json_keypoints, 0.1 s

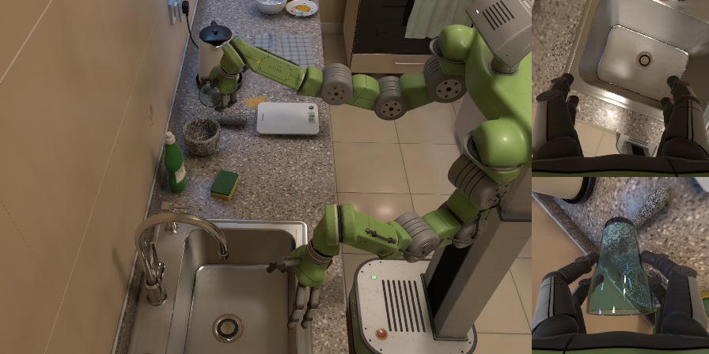R 773 -299 1061, 34 -30 -89, -62 64 -45, 57, tips 19 -37 146, 18 36 146, -18 35 146, -18 -37 146. L 538 431 1072, 39 13 -91, 32 -95 0, 126, tips 18 74 147, 18 -74 147, -18 -74 147, -18 74 147. Camera 573 1018 2112, 2 -68 -74, -100 -3 0
{"right": {"points": [731.8, -262.7, 1167.8, 796.7, -323.5, 1078.4, 749.3, -273.8, 1043.5], "thumb": [18.8, -37.1, 146.0], "index": [18.4, 35.8, 146.1], "middle": [-18.4, 35.3, 146.1], "ring": [-18.4, -36.7, 146.1]}, "left": {"points": [490.8, 415.0, 1181.6, 561.2, 361.5, 1072.4, 513.9, 499.7, 1071.9], "thumb": [18.4, 74.0, 146.6], "index": [18.4, -74.1, 146.5], "middle": [-18.4, -74.1, 146.5], "ring": [-18.4, 74.1, 146.5]}}

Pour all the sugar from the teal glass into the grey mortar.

{"right": {"points": [749.9, -267.0, 1168.6, 810.5, -328.3, 1079.5, 771.2, -290.9, 1048.9], "thumb": [18.4, -14.3, 140.4], "index": [18.4, 2.1, 136.1], "middle": [-18.4, 2.7, 136.4], "ring": [-18.4, -2.7, 135.6]}, "left": {"points": [490.4, 415.1, 1181.8, 560.7, 361.5, 1072.6, 513.4, 499.7, 1072.0]}}
